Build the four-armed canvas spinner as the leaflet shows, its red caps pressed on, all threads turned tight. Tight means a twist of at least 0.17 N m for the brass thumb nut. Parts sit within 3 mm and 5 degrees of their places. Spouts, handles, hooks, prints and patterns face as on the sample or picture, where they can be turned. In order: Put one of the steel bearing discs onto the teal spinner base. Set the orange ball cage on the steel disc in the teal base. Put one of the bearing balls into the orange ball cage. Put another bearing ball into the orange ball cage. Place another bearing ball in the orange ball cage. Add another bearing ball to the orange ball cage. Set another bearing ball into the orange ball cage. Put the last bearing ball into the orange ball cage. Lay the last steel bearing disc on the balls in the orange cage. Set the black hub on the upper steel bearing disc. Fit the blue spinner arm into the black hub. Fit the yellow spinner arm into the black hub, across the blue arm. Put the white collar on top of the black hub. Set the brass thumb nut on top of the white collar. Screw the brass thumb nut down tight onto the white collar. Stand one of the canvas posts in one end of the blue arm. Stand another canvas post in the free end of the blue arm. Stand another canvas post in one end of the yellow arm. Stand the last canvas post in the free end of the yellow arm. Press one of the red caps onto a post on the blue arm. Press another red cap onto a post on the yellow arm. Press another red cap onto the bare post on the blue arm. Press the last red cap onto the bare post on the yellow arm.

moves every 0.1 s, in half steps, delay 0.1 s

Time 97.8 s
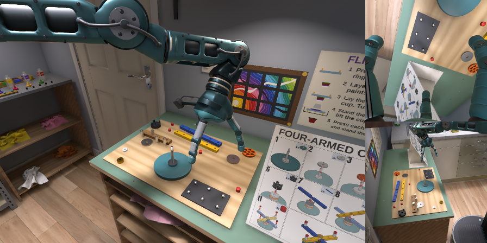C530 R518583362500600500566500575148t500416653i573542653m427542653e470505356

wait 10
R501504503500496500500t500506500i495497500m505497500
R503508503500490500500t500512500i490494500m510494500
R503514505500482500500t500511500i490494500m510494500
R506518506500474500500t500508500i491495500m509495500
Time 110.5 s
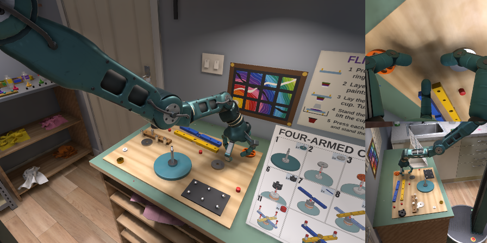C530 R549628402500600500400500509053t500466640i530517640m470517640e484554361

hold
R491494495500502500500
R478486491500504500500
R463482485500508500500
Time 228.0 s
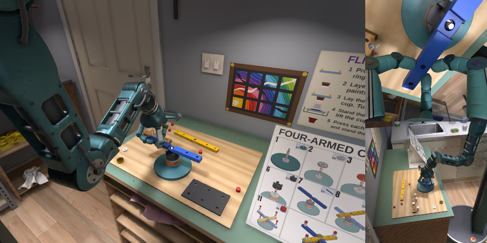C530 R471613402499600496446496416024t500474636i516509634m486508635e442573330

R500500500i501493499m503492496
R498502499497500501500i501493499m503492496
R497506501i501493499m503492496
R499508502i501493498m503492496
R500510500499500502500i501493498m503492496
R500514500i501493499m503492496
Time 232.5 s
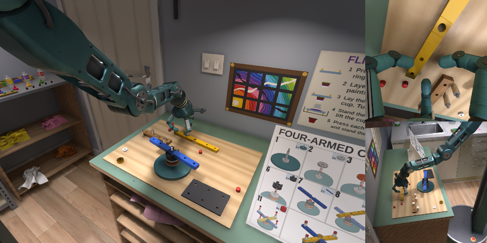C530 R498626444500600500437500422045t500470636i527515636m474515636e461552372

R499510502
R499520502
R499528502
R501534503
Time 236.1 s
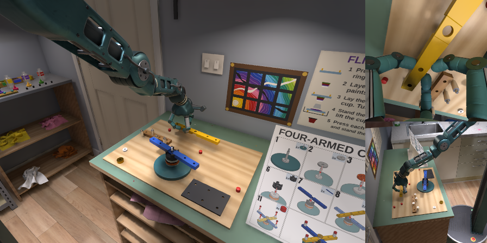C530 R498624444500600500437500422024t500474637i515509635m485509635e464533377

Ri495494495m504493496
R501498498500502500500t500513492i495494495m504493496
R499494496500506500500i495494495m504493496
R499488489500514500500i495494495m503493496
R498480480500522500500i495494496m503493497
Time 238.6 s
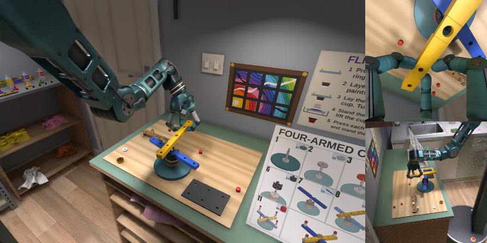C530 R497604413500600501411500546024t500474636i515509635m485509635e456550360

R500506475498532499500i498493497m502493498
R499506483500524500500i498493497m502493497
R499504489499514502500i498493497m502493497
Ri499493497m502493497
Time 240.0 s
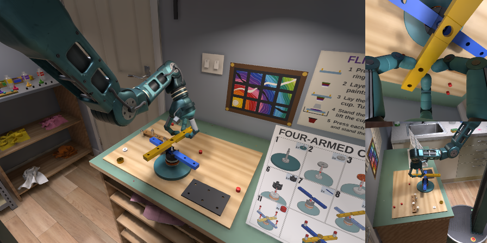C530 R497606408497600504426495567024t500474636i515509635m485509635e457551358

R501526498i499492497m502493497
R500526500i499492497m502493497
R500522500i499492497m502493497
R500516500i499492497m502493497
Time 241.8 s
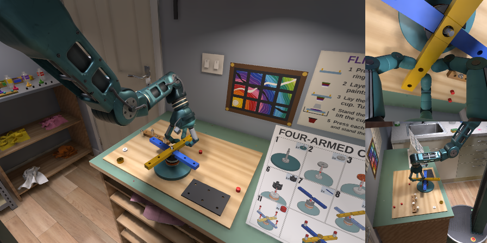C530 R497616408496600505426494567024t500474636i515509635m485509635e457550358

R502504501i499492497m502493497
R500506500i499492497m502493497
R500508500i499492497m502493497
R500508500i499492497m502493497
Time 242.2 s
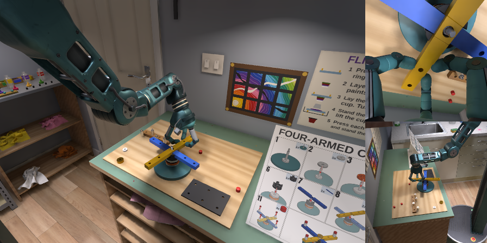C530 R497617408496600505426494567024t500474636i515509634m485509635e458550358

R500506500i499492497m502493497
Ri499492497m502493497
Ri499492497m502493497
Ri499492498m502493498
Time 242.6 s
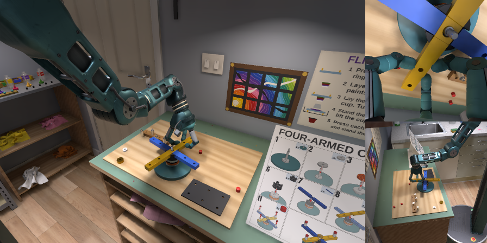C530 R497618408496600505426494567024t500474636i515509634m485509635e458550358

Ri499492498m502493498
Rt500509495i499496499m502496499
Rt500502499i500499500m500499500
Rt500499500i501500500m499500500
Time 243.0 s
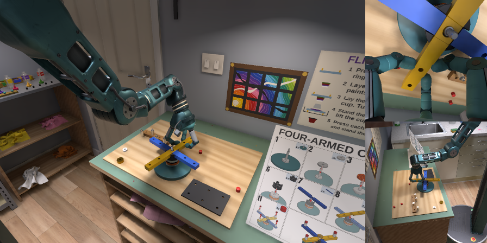C530 R497618408496600505426494567024t500474636i515509635m485509635e458550358

Rt500498500i501501500m498501500
Rt500498500i502501500
Rt500498500i503502500m497502500
Rt500496500i508504500m493504500
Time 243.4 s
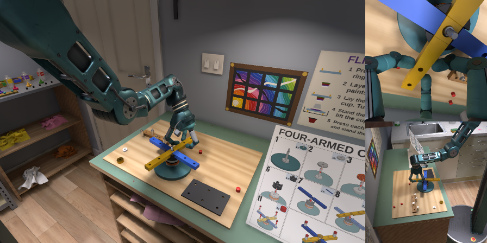C530 R497618408496600505426494567028t500471637i516509635m484509635e458550358

Rt500497500i507504501m493504501
Rt500501500m494503501
Rt500503500
Ri501501501
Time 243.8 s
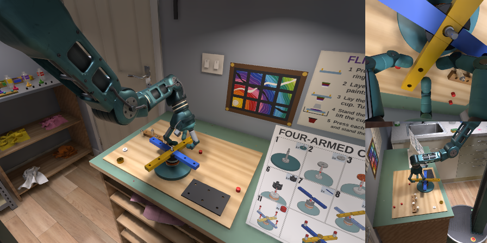C530 R497618408496600505426494567040t500468637i523514635m477513636e458550358

R500498500498500499500
R500490500493500496500
R497482501492500493500
R497478501494500494500
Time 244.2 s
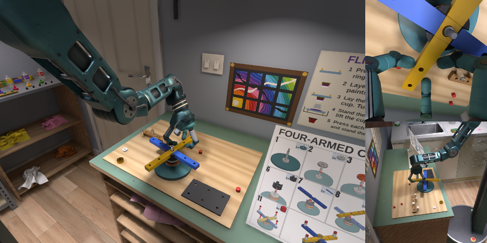C530 R497617408497600503426496567040t500471637i524514636m476514636e457550359

R500482500
R501490498
hold
R500500500
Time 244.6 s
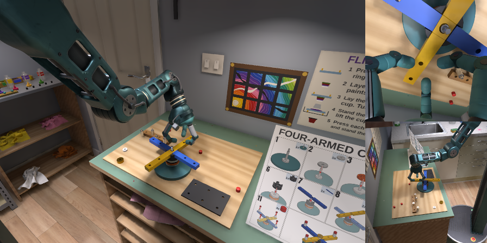C530 R497614408500600500426500567040t500471637i524514636m476514636e457550360

hold
hold
R491494503t500502500i499500500m501500500
R475490506500498500500t500505500i496498500m504498500
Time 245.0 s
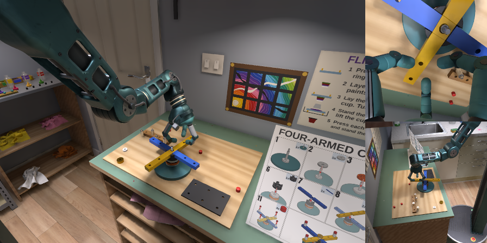C530 R497613408500600500426500567040t500471637i524514636m476514636e457550360

R450492511500496500500t500505500
R427494516500492500500t500504500i496498500m504498500
R410496518500490500500t500501499i497499499m503499499
R400498521500490500500t500506496i490494494m510494494
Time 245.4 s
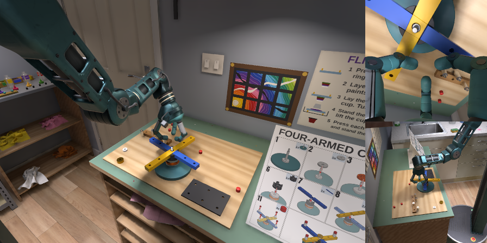C530 R485612410500600500423500564031t500477637i520512636m480512636e452551359

R398500523499490502500t500499500i499499500m501499500
R398502523501490503500t500504498i494496497m506496497
R399508523501490503500t500499502i504502503m496502503
R402516522499490502500
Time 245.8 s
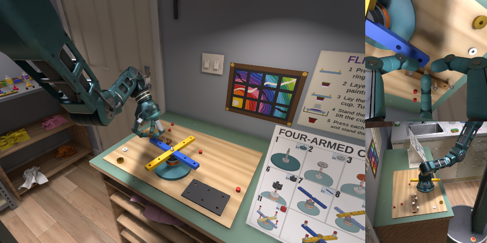C530 R462612415500600500419500558020t500480634i515508634m485508634e443552359

R408534522500490500500t500498502
R416550518500490500500
R425558517499492502500
R434556514501494503500
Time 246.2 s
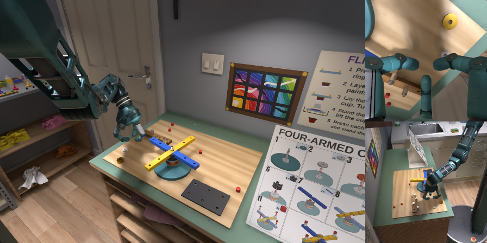C530 R443620419501600500415501552027t500478636i519511636m481511636e435550363

R452542511502496501500
R470526507502496501500
R486512504
hold
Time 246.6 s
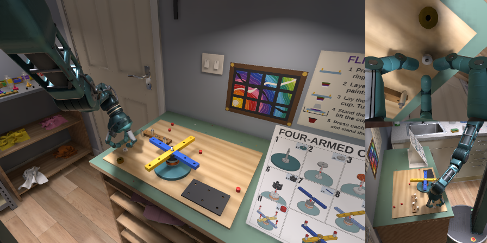C530 R434628421500600500413500549027t500478637i519511636m481511636e429546369

hold
R501500498
R501502498
R500508500
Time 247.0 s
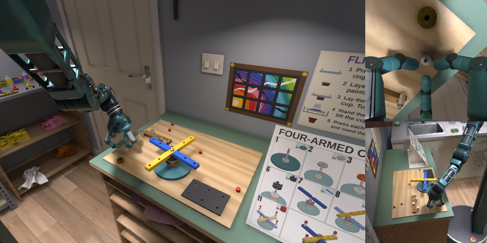C530 R434629421500600501413500549027t500478637i519511636m481511636e429546369

R500514500
R500524500
R500530500
R502524501498500499500
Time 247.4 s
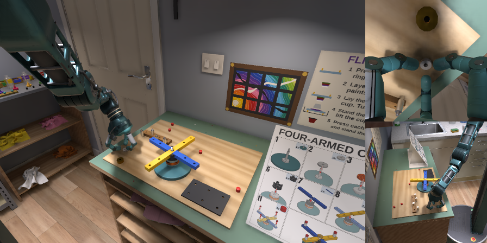C530 R433633421500600501413500549027t500478637i519511636m481511636e429544371

R502516501
R500508500500500500500
R500502500
hold
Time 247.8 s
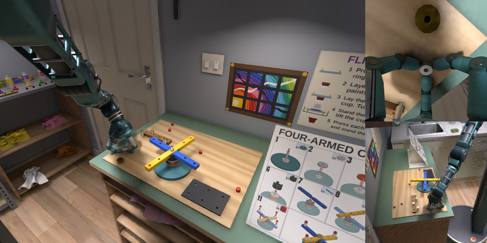C530 R434636421500600500413500549027t500478636i519511636m481511636e428539377

hold
Rt500505500i496498500m504498500
hold
Rt500505500i496498500m504498500
Rt500504500i496498500m504498500
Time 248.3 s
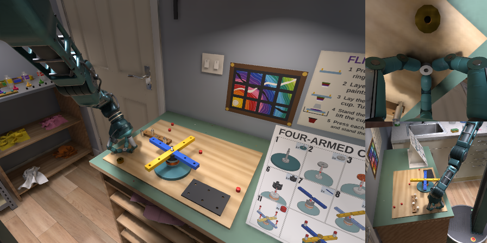C530 R434636421500600500413500549021t500482636i516509636m484509636e428539377

Rt500499500i499500500m501500500
Rt500500499i497498498m503498498
Rt500502497i495497496m505497496
hold
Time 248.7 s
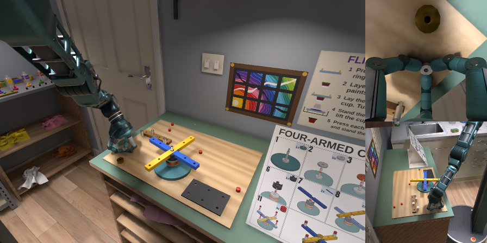C530 R434636421500600500413500549018t500483637i515509637m485509637e428539377

R500498500t500503498
R500496500t500503499i496497498m504497498
R500492500
R504482499
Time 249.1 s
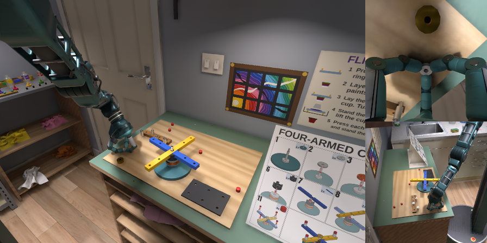C530 R434636421500600500413500549016t500483635i514508635m486508635e428540376

R517472493500498500500
R534462482500496500500
R549450472500494500500
R565438465500492500500
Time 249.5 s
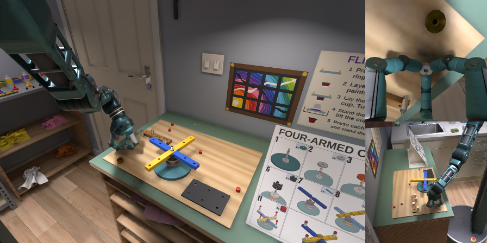C530 R437630419500600500412500548016t500484636i514508636m486508636e431548367

R574434461500492500500
R579440459500492500500
R584450456500490500500
R589460454498490499500
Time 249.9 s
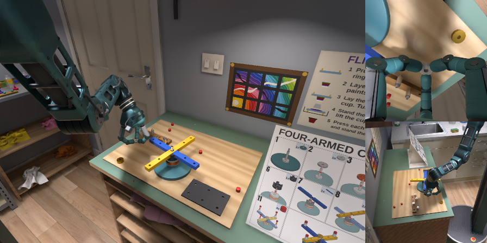C530 R452616411500600500410499543016t500484636i514508636m486508636e437556353

R594470453498490499500
R594476451501490498500
R589480454501490498500
R582486458499490497500
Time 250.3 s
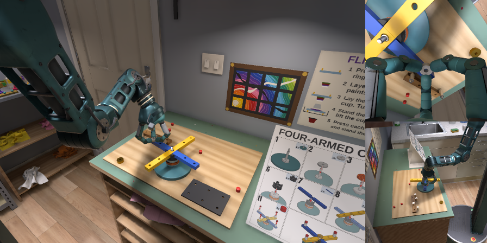C530 R472609402499600500407499536016t500484636i514508636m486508636e443559343

R566494467498492499500
R543502479
R523504489501498498500
hold
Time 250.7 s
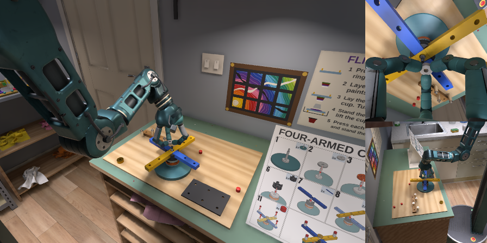C530 R487608395499600500405499530016t500484636i514508636m486508636e446560340

hold
hold
R500510500
R500518500
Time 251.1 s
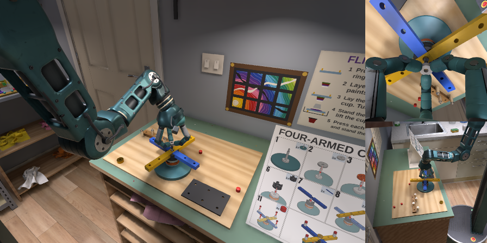C530 R488608394500600500405500530016t500484636i514508636m486508636e446560339

R500524500
R500524500
R500522500
R500518500
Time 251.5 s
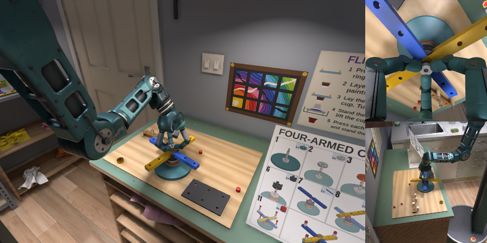C530 R488612394500600500405500530016t500484636i514508636m486508636e446560338

R500510500i496496497m504496497
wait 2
Rt500501500i498498499m502498499
Rt500501500i499500500m500500501
Rt500499500i501500500m499500500
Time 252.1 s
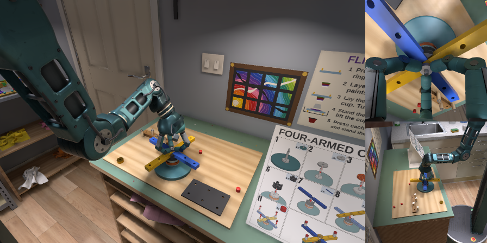C530 R488615394500600500405500530016t500484636i514508636m486508636e446560338

Rt500498500i501501500m499501500
Rt500497499i502501499m498501499
Rt500497500i503502500m497501500
hold
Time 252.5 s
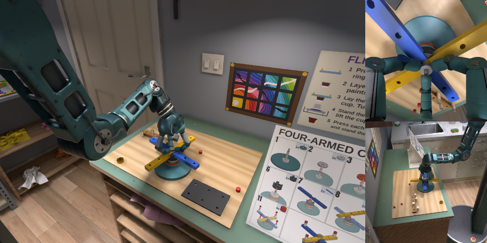C530 R488615394500600500405500530020t500481636i516509636m484509636e446560338

Rt500498500m498501500
Rt500499500
hold
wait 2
R497488501t500496500i504502500m496502500
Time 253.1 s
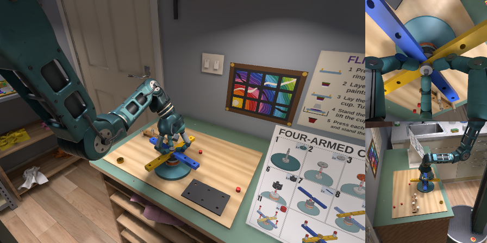C530 R488615394500600500405500530026t500479636i518511636m482511636e446560338

R491476501500498500500
R477470505500494500500
R460474508500490500500
R440486509500484500500
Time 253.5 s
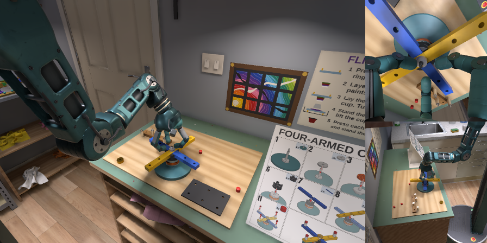C530 R484610395500600500404500527034t500475636i522513636m478513636e445560338

R422502512500480500500
R413518513499480502500
R410530516499478502500
R410538516499478502500
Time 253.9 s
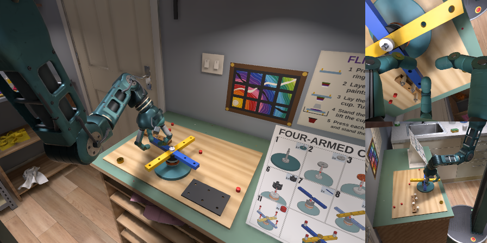C530 R468611397500600500401500513034t500475636i522513636m478513636e441561335

R411540515500478500500
R411540515502478501500
R413540515501478503500
R420540513499478502500
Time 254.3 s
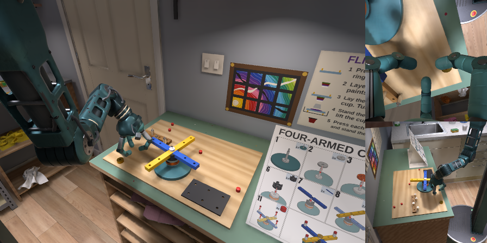C530 R451619400501600500400501499035t500475636i522513636m478513636e437561334

R430538513500482500500
R448530510501486503500
R466518506501492503500
R484508503500496500500
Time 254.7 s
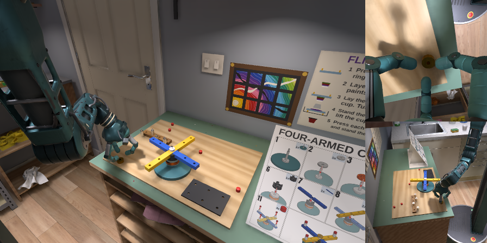C530 R435627402500600500401500484035t500475636i522513636m478513636e434561336

R496502501500498500500
hold
hold
R502508501
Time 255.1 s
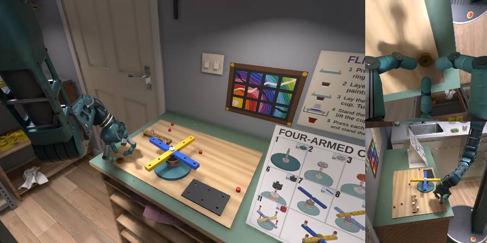C530 R433628402500600500401500483035t500475636i522513636m478513636e433561336

R502516501
R500524500
R500528500
R501524498
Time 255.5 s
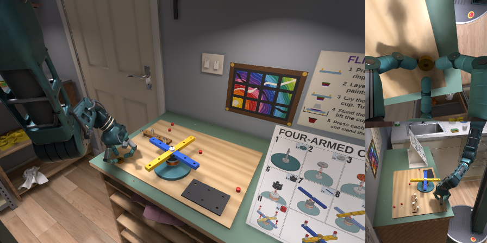C530 R433632402500600500401500483035t500475636i522513636m478513636e433561337

R500516500
R500508500
hold
hold
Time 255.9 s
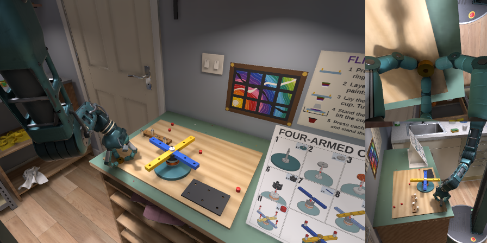C530 R433635402500600500401500483035t500475636i522513636m478513636e433560338

Rt500505500i496498500m504498500
hold
Rt500504500i496498500m504498500
Rt500503500i496498500m504498500
Rt500498500i496498500m500500501
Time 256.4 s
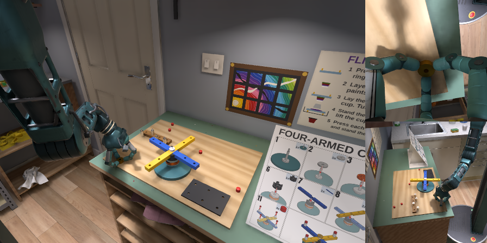C530 R433635402500600500401500483027t500479636i519511636m481511636e433560338

Rt500500499i498499498m502499498
Rt500503498i495497496m506496496
Rt500507496i491495493m510494493
hold
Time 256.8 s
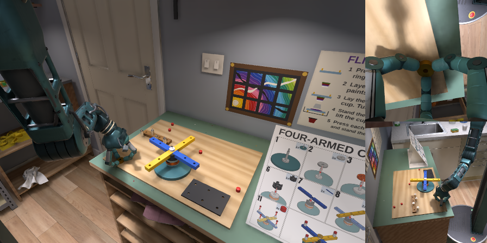C530 R433635402500600500401500483024t500479635i517510635m482510636e433560338

R500498500
R502492501
R504482499
R516474497500496500500
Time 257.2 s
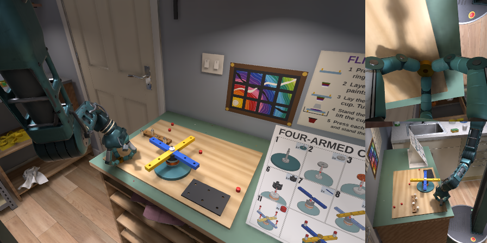C530 R434634402500600500401500483023t500480635i516509635m483510635e433560338

R532468494500488500500
R552458490500482500500
R568448487500478500500
R578442486500474500500
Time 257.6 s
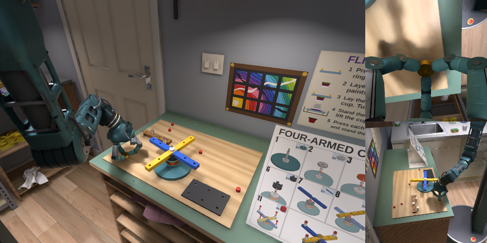C530 R442626401500600500404500474023t500480635i516509635m483510635e435562333

R580440487500472500500
R585446486500472500500
R590458484500470500500
R592466482501468498500
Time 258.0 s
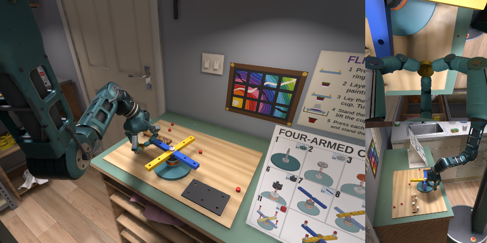C530 R460614398499600500411499454023t500480635i516509635m483510635e438562325

R594468483499468497500
R592474484499470497500
R583482485501472498500
R563492487501478498500
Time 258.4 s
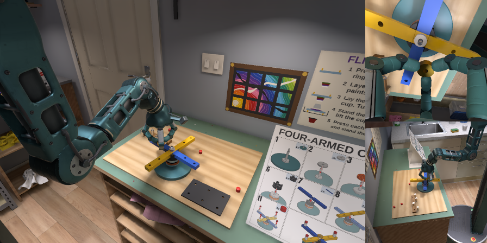C530 R480608395499600500424500435023t500480635i516509635m483510635e440562324

R540500492501486498500
R522504497
R509504499500498500500
hold
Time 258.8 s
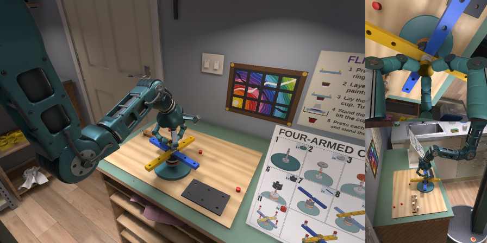C530 R488608394500600500430500429023t500480635i516509635m483510635e442562326

R498500499
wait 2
R500508500
R500516500
R498518499
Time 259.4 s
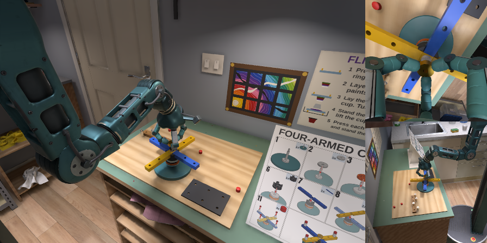C530 R488609394500600500430500429023t500480635i516509635m483510635e442562326

R498514499
R500508500
hold
Ri492496496m509496495
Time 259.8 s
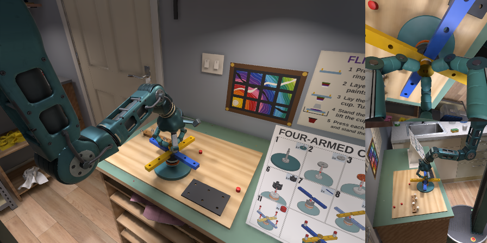C530 R488611394500600501430500429023t500480635i516509635m483510635e442562325

hold
R500504500498502499500
R500504500498514499500m509497496
R500502500500530500500i493496496m508497496
